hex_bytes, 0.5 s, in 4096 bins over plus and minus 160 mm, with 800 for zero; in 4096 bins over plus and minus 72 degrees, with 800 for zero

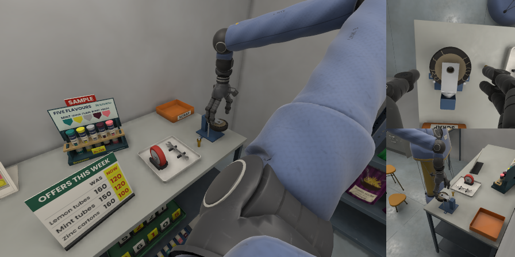R 138 428 755, 0 100 0, -73 0 -69, 115, tips 0 -69 176, 15 68 178, -15 68 178. Base. Head -62 34. Camera 580, 0 56 83, 100 0 0

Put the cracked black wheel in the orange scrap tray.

8108039F28008008003E7800800800800800800800800800800800800800800
